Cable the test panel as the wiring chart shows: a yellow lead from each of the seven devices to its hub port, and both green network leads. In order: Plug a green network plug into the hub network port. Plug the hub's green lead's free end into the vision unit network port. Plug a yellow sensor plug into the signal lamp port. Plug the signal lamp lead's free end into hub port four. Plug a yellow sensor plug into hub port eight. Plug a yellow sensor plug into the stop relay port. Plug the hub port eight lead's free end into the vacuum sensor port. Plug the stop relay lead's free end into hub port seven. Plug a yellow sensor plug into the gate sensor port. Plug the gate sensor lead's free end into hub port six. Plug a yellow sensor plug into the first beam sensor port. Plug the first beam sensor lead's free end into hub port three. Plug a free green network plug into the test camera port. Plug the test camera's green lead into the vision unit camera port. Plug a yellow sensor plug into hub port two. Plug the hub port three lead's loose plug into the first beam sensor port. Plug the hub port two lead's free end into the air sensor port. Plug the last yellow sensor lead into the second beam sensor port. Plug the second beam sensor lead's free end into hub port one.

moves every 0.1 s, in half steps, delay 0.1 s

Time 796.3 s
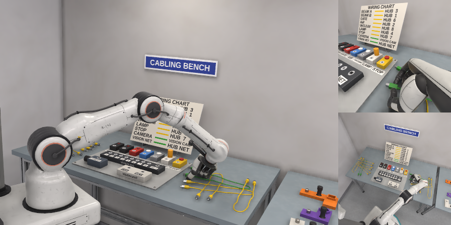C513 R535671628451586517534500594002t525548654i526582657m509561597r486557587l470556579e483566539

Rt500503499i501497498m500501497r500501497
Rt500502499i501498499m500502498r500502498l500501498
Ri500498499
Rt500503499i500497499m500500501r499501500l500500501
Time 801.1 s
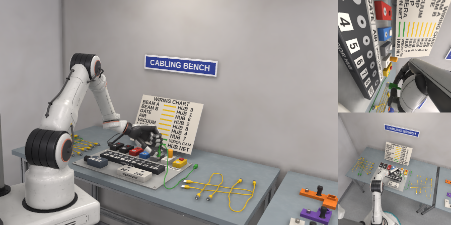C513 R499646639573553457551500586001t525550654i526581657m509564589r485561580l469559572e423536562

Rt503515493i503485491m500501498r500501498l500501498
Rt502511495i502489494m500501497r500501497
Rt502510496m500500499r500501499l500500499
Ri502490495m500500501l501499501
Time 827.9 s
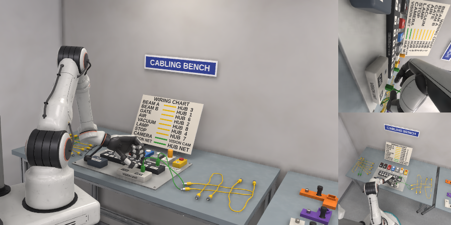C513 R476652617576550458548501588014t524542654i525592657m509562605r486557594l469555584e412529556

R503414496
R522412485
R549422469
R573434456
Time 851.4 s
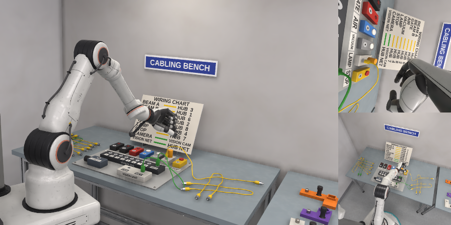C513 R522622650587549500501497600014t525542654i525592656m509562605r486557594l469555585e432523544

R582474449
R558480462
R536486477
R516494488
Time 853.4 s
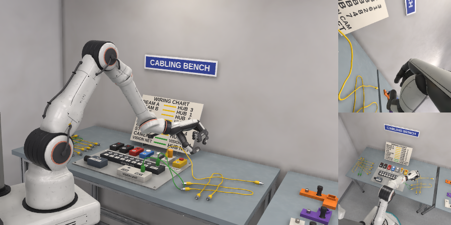C513 R549627611571569485564447556012t525543655i525591657m509561605r486557594l470555585e441522539

R521516436536546503500
R521518438536546503500
R521516438536546501500
R521516436536546499500
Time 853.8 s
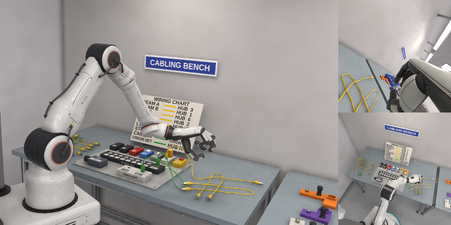C513 R553631597563576484577439515012t525543655i525591657m509561605r486557594l470555585e444525541

R521516436536546499500
R520518436535548499500
R519518438533548497500
R521518438533548497500
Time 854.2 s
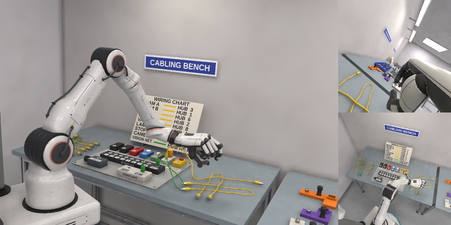C513 R557635584558580485575440471012t525543655i525591657m509561605r486557594l470555585e447528543

R521516438533548497500
R521516438531548494500
R521518438529548494500
R521518438531550494500
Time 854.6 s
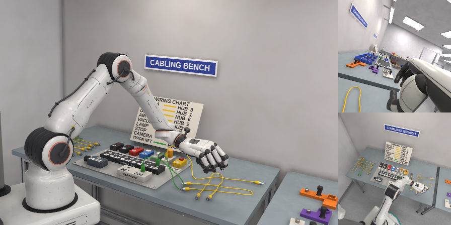C513 R561639571556581485555449434012t525543655i525591657m509561605r486557594l470555585e453532544

R521516438529550494500
R521516438527550494500
R521516438527552494500
R523516439525550496500
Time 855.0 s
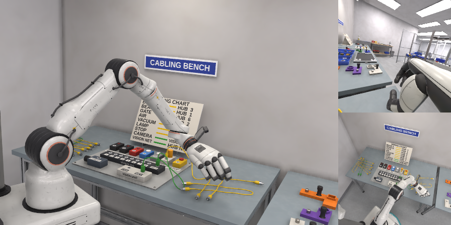C513 R566643557554582482522466409012t525543655i525591657m509561605r486557594l470555585e460537543

R523516439523552495500
R521516438523552493500
R523516439523552493500
R523516439521552495500
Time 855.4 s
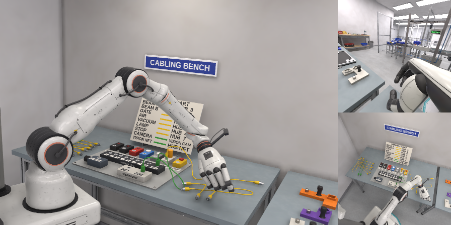C513 R571647544551583477483484403012t525543655i525591657m509561605r486557594l470555585e469544541

R523516441519550497500
R520514448515544496500
R516510458512536498500
R510506471508524497500
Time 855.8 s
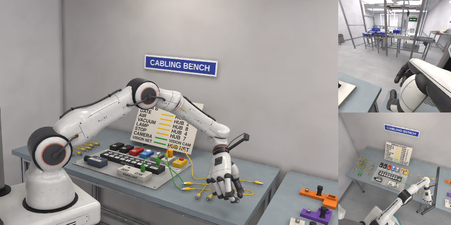C513 R575651532544585471449497414012t525543655i525591657m509561605r486557594l470555585e478553536

R507502479504514499500
R501500490502508498500
hold
R496498499500500500500
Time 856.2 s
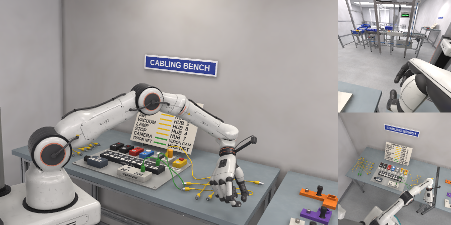C513 R577652528542586469440500420012t525543655i525591657m509561605r486557594l470555585e482558534

hold
hold
B506498504
B517496511
R502500500 B530493519
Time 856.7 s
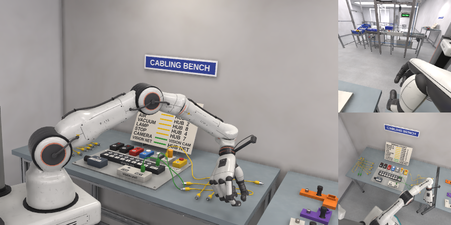C513 R577652530542586470441500419012t525543655i525591657m509561605r486557594l470555585e482557535

B541490526
B550488531
B557487536
B560486539
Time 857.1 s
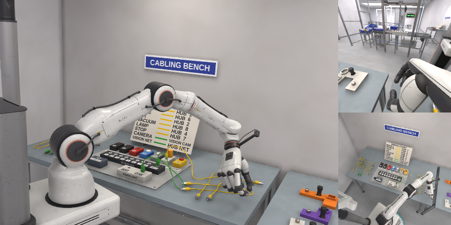C513 R590652555544586474448500414012t525543655i525591657m509561605r486557594l470555585e493557549

B562486540
B563486540
B559487537
B552488533
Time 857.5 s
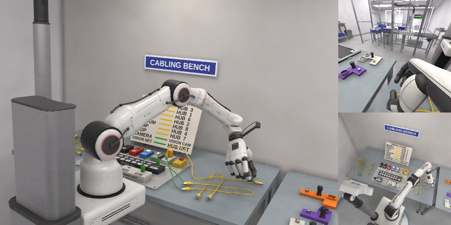C513 R604652591547586479459500409012t525543655i525591657m509561605r486557594l470555585e509558574

B543490528
B534492522
B523494515
B511497507
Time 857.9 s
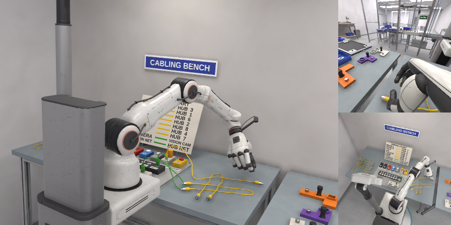C513 R611652616548586482466500406012t525543655i525591657m509561605r486557594l470555585e518557593

hold
hold
hold
hold
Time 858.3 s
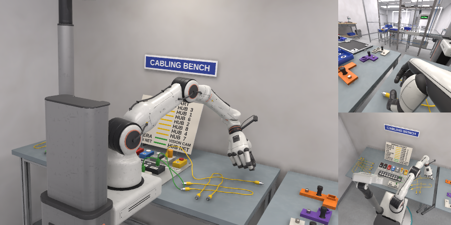C513 R611652618549586483466500406012t525543655i525591657m509561605r486557594l470555585e519557596

R500506500
R500512498
R502524498
R504532499
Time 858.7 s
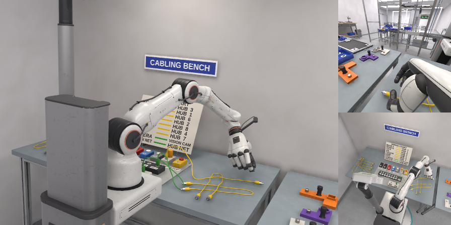C513 R612654618549586483466500406012t525543655i525591657m509561605r486557594l470555585e520558596

R504536499
R504532499500498500500
R502526498
R500516498
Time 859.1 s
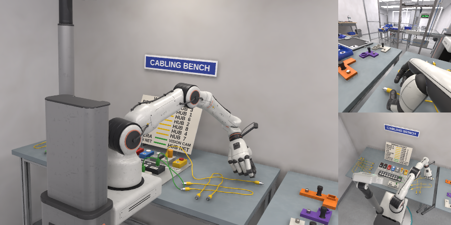C513 R613662618548586482467499406012t525543655i525591657m509561605r486557594l470555585e522564597

R500506498
hold
R498498500
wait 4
R496498499
hold
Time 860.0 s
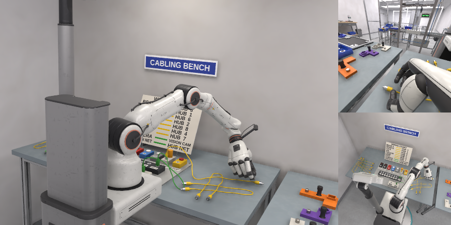C513 R613664618548586483467500406012t525543655i525591657m509561605r486557594l470555585e522565597

hold
hold
R505504497
R511510494
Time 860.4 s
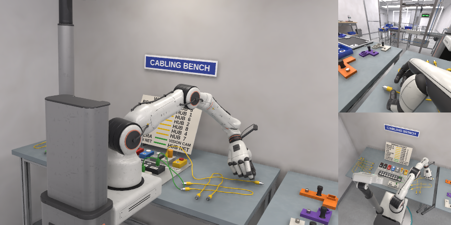C513 R613664618549586483467500406012t525543655i525591657m509561605r486557594l470555585e522565598

R518518490
R520522491
R513524494502502500500
R505520497
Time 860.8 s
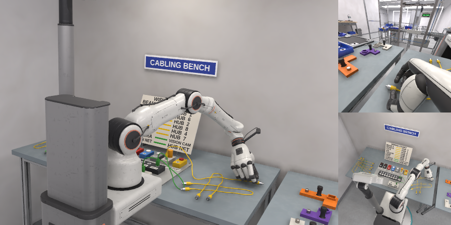C513 R617668616548586483467500406012t525543655i525591657m509561605r486557594l470555585e524569597

R500514498
R498508498
R498502498
hold
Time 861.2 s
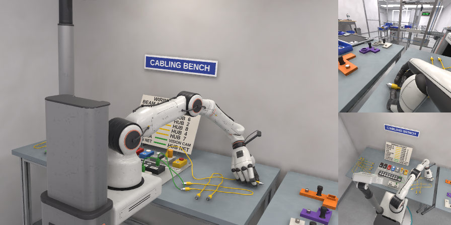C513 R617671616548586483466500406012t525543655i525591657m509561605r486557594l470555585e525572597

R498500500
hold
Rt500503500i500497500
Rt500505500i500495500
hold
Ri500495500
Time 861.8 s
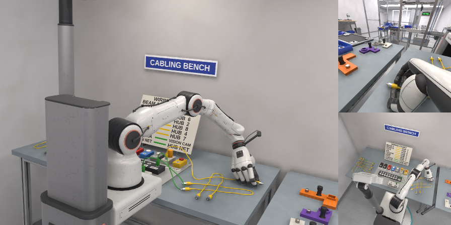C513 R617671616548586483466500406007t525547655i525587656m509561605r486557594l470555585e525572597

Rt499502500i500495500
Ri501495500
Rt500503500i501495500
Rt500499500i500499500
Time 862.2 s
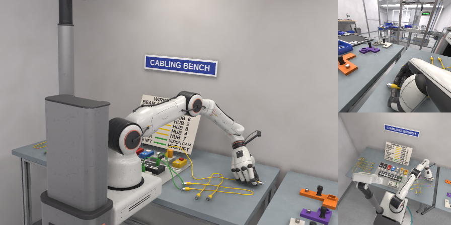C513 R617671616548586483466500406002t525549655i526583657m509561605r486557594l470555585e525572597

Rt500501499i500498499m500500499r500500498l500500499
Rt500504498i500496497m500500495r500500496l501500496
Rt500503498i500497498r500500496l501501496
Rt500503499i500498499m500500495r500500496l501501496
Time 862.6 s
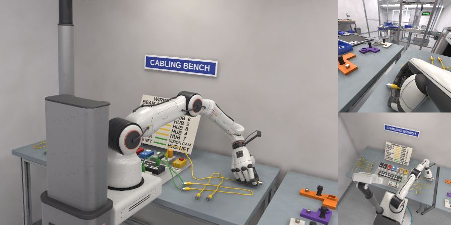C513 R617671616548586483466500406001t525549654i526581656m509562602r486557591l470555582e525572597

Rm500500496r500500496l501501496
Rm500500496r500501496l500501497
Rm500501497l500501498
hold
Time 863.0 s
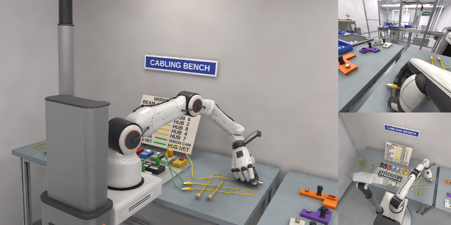C513 R617671616548586483466500406001t525549654i526582656m509562596r486558586l470557577e525572597

Rr499502499l500500499
hold
R498498498t500504499i500496499
R498496498t500507498i501493497m500500499r500500499
R498490498t501510496i502490495m500500497r500501498l501501498
R498476498m500501496r500501497l501501497
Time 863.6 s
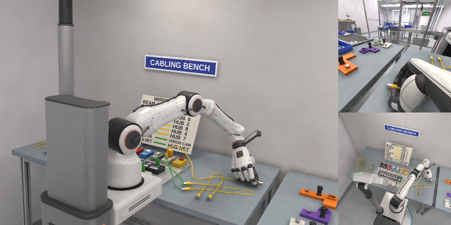C513 R617671616548586483466500406001t524550654i526581657m509563595r486559584l469557576e525572597

R498464500500498500500t502511496i502490495m500501496r500501497l500501497
R494450501498496500500m500501497r500501497l500501498
R486442502498494502500t502512495i502488494
R473438504495488505500t502514494i503486493
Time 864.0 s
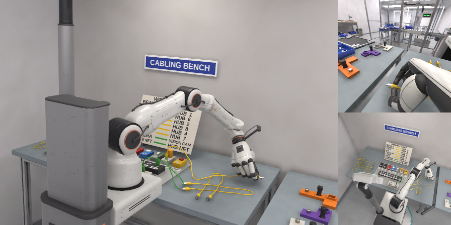C513 R616663617548586484468500405000t525551654i526581656m509564590r486560581l469559573e524567597

R460440508493480507500t502516492i503484491r499501499
R443446514489470508500t503519491i504482490
R431450516486462510500t503521489i504480488m500500499l500500499
R420454519484458514500t503522488i504479487
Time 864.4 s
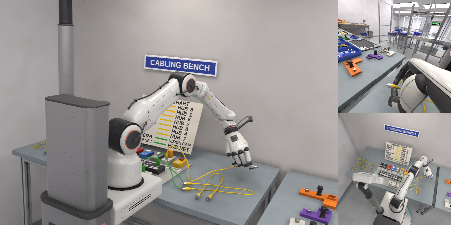C513 R607651619546588488487493401000t525551654i527580656m509564590r485561580l469559573e516551595

R414456520482456515500
R410460523480452515500
R408464523480450515500
R408472523478450513500
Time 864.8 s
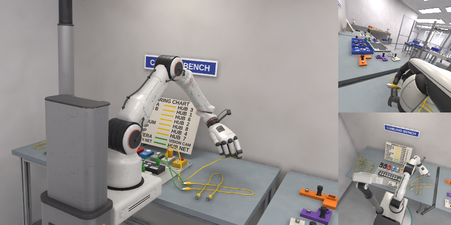C513 R588642625540591491524480405000t525551654i528580656m509564589r485561580l469559572e501535592

R408478523476450513500
R406482522476450513500
R406484522476452513500
R408486523474452510500
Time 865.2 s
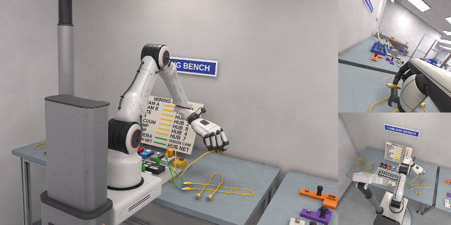C513 R567637630535593489560469426000t524551654i528580656m509564589r485561580l469559572e487524587

R409486525472450510500
R409486525472450510500
R408486523473452508500t504522488i502480488
R410486523473452506500
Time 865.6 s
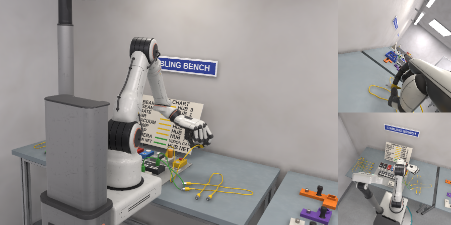C513 R547634636534592482584461461000t524551654i528580656m509564589r485561580l469559572e475518583

R409488525473452506500
R409488525471452506500
R410488523471452504500
R407486525471450502500
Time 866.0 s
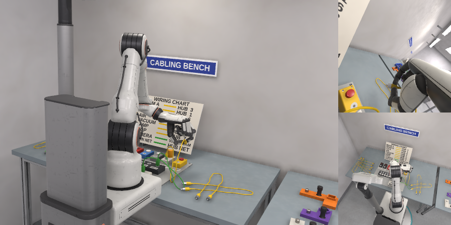C513 R527632641540588475592460503000t524551654i528580656m509564589r485561580l469559572e466514578

R407486525470450500500
R409488525470452498500
R409488525470454498500
R407488527470454498500t505522488
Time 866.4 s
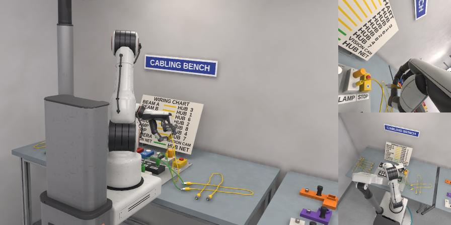C513 R508629647552581472581464545000t524551654i528580656m509564589r485561580l469559572e458512574

R409492525470454496500
R411496525471452494500
R409502525471452492500
R409508525471452490500
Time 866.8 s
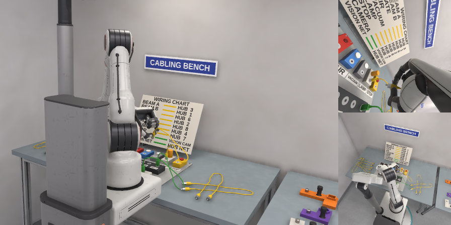C513 R488627654566571476557474578000t525551654i528580656m509564589r485561580l469559572e452512571

R409514525473454488500
R409520525473454488500
R416526524473456488500
R428532520477462489500
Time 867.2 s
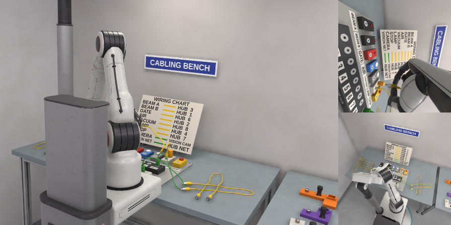C513 R469630660580559487524489597000t525551654i528580656m509564589r485561580l469559572e445514573

R443536516485470492500
R460542510491478495500
R477548507492486497500
R489550504
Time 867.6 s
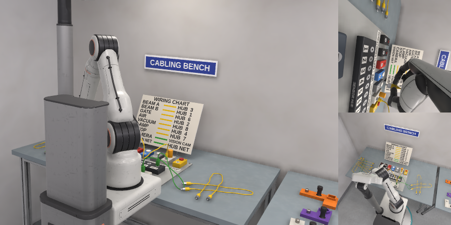C513 R457638664586551498503499600000t525551654i528580656m509564589r485561580l469559572e438518577

R500548502
R502542498t505523488
R502532498
R500520498t505520489i502482490r500500499
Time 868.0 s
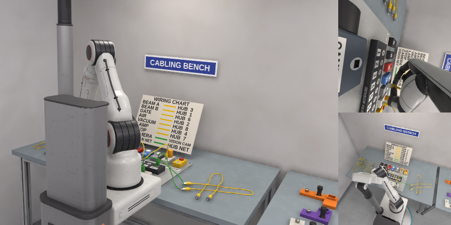C513 R457648664586551498502501600000t526551654i528580656m509564589r485561580l469559572e433523584

R500512498t504517491i501485492r500501499
Rt503513494i502490496m500501499r500501498l500501499
R502500498t502510496i502492497r500501499
Ri501491496l501500500
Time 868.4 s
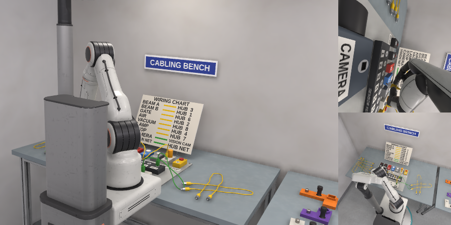C513 R456650664586551499501500600000t528551654i526581657m509564588r486562578l468560571e432525585

hold
Rm500499501
hold
R502500498
hold
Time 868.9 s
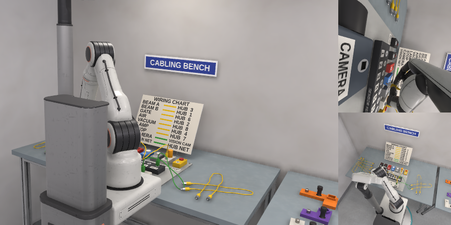C513 R457650664586552499501500600000t528551654i526581657m509564589r486562579l469560571e432524585

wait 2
R500502498498500500500t500510496
R500506498496500497500
R498510500493500495500
R498514498493500495500
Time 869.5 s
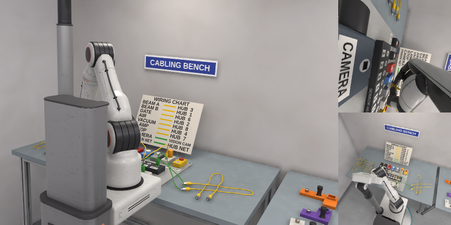C513 R457651664586551498501502600000t528551654i526581657m509564589r486562579l469560571e432525586

R500512498494500497500
R500508498
R500506498
R500508498t499510496i502490494r500499500
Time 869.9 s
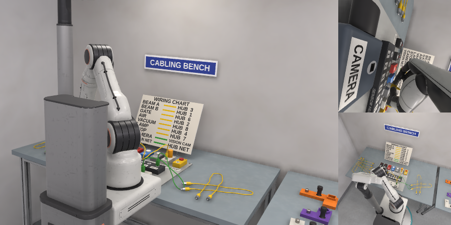C513 R456654664587548496502506600000t528551654i526581657m509564589r486562579l469560571e430527588

R502508498
R502508498t500511495i502489493
R502508498t501513494i503486492l500500501
R503510496t502515493i503484491
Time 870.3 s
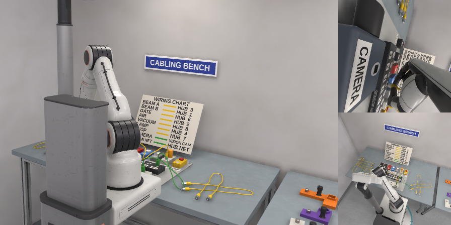C513 R456655664587549496501506600000t526551654i526581657m509564589r486561579l469559571e430528589

R503512496t503517492i504482490
R503512496t503519491i504481489
R505514497t504521489i504479487l501500500
R505514495i502478486
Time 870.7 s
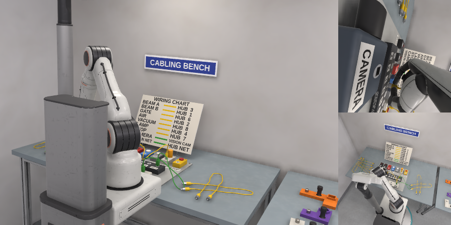C513 R456656665587549496501505600000t525552654i528581657m509564589r486561579l468559572e429529590

R505514497i504479487
hold
R505512497t503521489
hold
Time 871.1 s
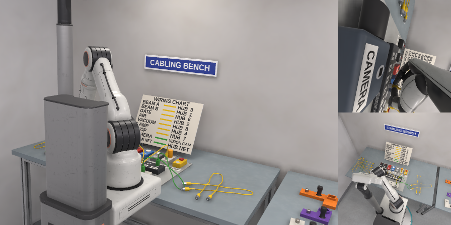C513 R456657664587549496502505600000t524552654i526581656m509564589r486561579l468559572e429530590

hold
hold
Rt504516492i503483490
R507508497t502506498i501494497
Rt500499500i499500500
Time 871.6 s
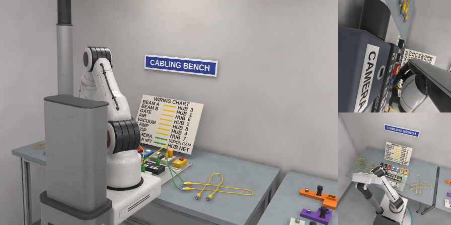C513 R456658664587549496501505600000t522552653i527581656m509564589r486561579l468559572e429530591

Rt500499500i499501500
R507504497t501498500i500502500
Rt501498500i500503500
Rt501494501i499507500m500499503r500499502l500499502
